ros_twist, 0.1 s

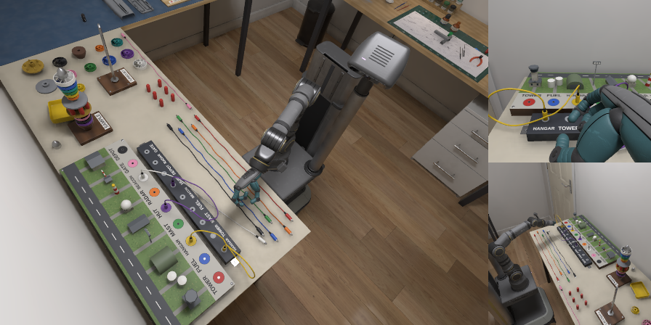R 458 195 132, 28 61 -74, 92 -40 1, 11, tips 15 23 91, 15 56 92, 5 37 62. Base. Camera 805 411 987, -43 -33 -84, -75 65 13

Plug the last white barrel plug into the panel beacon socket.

twist: {linear: {x: -0.031, y: 0.118, z: -0.181}, angular: {x: -0.08, y: 0.04, z: 0.16}}
gripper: {position: 0.011}
thumb: {thumb_x: 0.000, thumb_y: 0.000, thumb_z: 0.000}
index: {index_x: 0.000, index_y: 0.000, index_z: 0.000}
middle: {middle_x: 0.000, middle_y: 0.000, middle_z: 0.000}
cmd_vel: {linear: {x: 0.000, y: 0.000}, angular: {z: 0.00}}
